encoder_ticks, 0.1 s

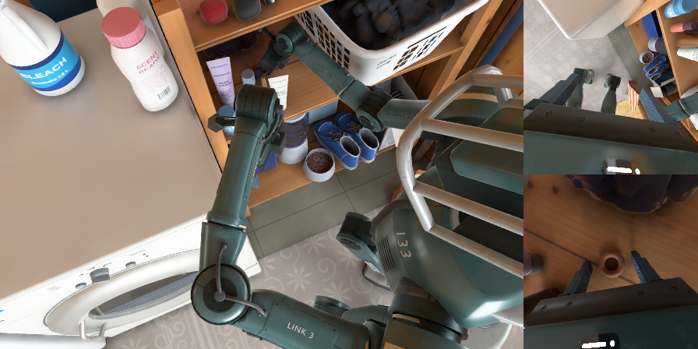R joints 34 20 14 68 15 -77 -12, 603 -453 736, 48 -5 -88, -14 -99 -2, 70. L joints 100 4 -80 85 -81 101 -97, 413 -56 1000, 0 0 -100, 0 -100 0, 110. Torso joints 315. Camera 228 261 1778, 21 -33 -92, -92 -38 -7
2431,2270,2205,2818,2220,1171,1912,70,3187,2098,1133,3017,1130,3198,939,110,315

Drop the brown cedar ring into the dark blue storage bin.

2431,2270,2205,2819,2220,1171,1912,40,3187,2098,1133,3017,1130,3198,939,110,315
